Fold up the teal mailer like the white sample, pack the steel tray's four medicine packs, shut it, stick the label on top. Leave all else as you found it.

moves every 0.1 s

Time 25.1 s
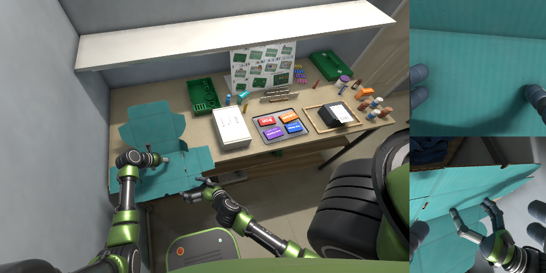C558 R485710312419548534447464423093t500444646i512555646m488555646e587648233 L439723345490596527597503525092t500555645i512446647m488446646e441658241 E487558

R475517456506507501500
R470522460505506501500
R468531466504504501500 Lt500501500
R466540475503503501500
R467545484502502501500
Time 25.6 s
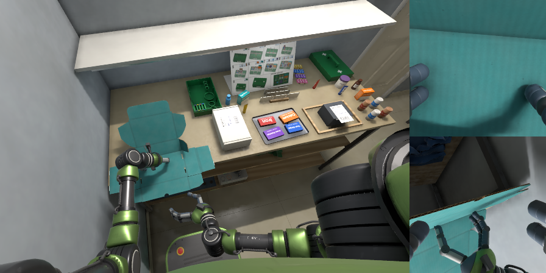C559 R473721295422543545440469426093t500444646i512555646m488555646e583652255 L439723344490596527597503525091t500555645i512446647m488445646e441658241 E487558

R474537492
hold
hold
R499503499
R500501499
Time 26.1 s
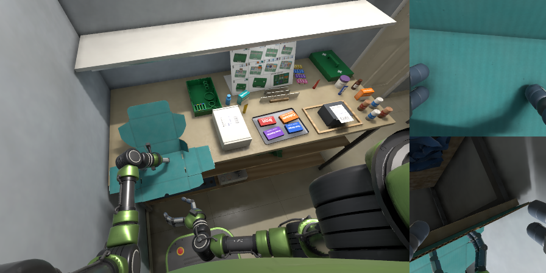C558 R467730294422542546440469426093t500444646i512555646m488555646e573656257 L439723344490596527597503525092t500555645i512446647m488446646e442658241 E487558

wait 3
R499500500
hold
hold
R496500511 L501510494
R492500522 L501511494
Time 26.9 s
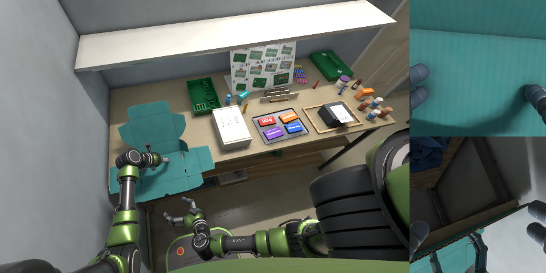C558 R466730295422543546440469426093t500444646i512555646m488555646e573656257 L439723344490596527597503525092t500555645i512446647m488446646e442658241 E487558

R489499531 L501512494
R489496532 L501513494
R494486521502497500500
R499474510503495498500
R501464505502495496500
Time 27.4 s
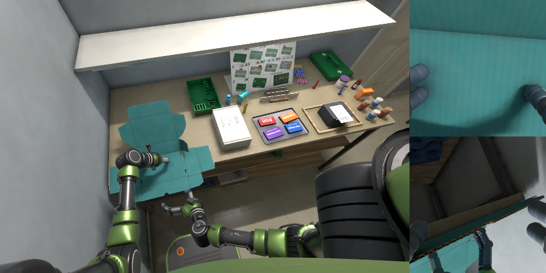C558 R464727304421543545441470425093t500444646i512555646m488555646e571656253 L439723345490596527597503525092t500555645i512446647m488446646e442658241 E487558

R499458509499497494500
R495459519497498492500
R492464527495499490500 L500513494
R488473535495500489500
R486482540495500488500t500499500
